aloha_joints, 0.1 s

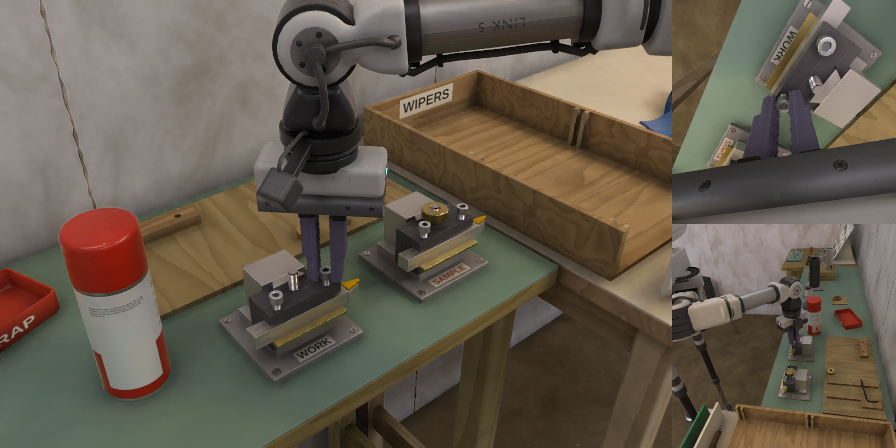R joints 77 105 -88 119 -76 84 97, 645 -116 887, 0 0 -100, 82 57 0, 12. Torso joints 563. Base. Camera 291 246 1267, 57 -61 -55, -74 -67 -2
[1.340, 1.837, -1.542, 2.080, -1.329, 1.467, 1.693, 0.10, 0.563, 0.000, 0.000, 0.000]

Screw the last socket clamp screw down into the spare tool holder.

[1.342, 1.888, -1.573, 2.079, -1.296, 1.419, 2.174, 0.20, 0.563, 0.000, 0.000, 0.000]
